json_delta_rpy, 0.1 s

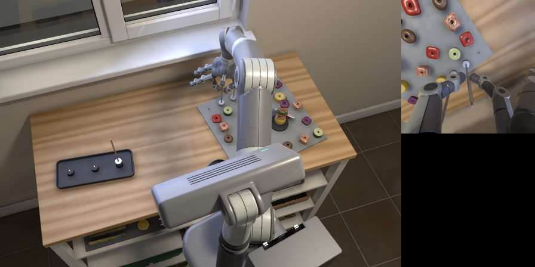R 663 -279 961, 6 6 -100, 70 71 8, 8, tips 0 -18 176, 30 124 157, 0 14 178, -30 125 157. Base. Camera -228 314 2266, 48 -26 -84, -48 -88 0

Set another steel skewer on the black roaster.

{"arm": {"grip": 0.00, "thumb": {"thumb_x": 0.0, "thumb_y": 1.8, "thumb_z": 0.0}, "middle": {"middle_x": 0.0, "middle_y": -2.3, "middle_z": 0.1}}}
